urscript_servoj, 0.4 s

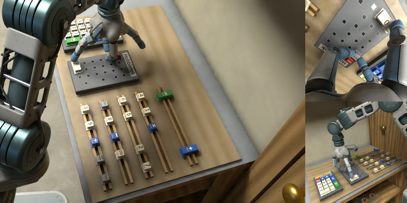R joints -14 -47 27 90 0 63 -43, 428 409 59, 0 0 -100, -23 97 0, 14, tips 0 -17 157, 107 0 151, 0 16 157, -107 0 150. Torso joints 529. Camera 406 -336 865, 14 56 -82, 99 -10 10
servoj([-0.2359, -0.8258, 0.4730, 1.5658, 0.0034, 1.1019, -0.7479])
rq_move(232)
set_thumb([0.000, -0.017, 0.157])
set_index([0.107, 0.000, 0.151])
set_middle([0.000, 0.016, 0.157])
set_ring([-0.107, 0.000, 0.150])
set_torso([0.529])

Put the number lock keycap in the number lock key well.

servoj([-0.2340, -0.8286, 0.4742, 1.5716, 0.0036, 1.0940, -0.7471])
rq_move(255)
set_thumb([0.000, -0.015, 0.156])
set_middle([0.000, 0.013, 0.155])
set_ring([-0.107, 0.000, 0.151])
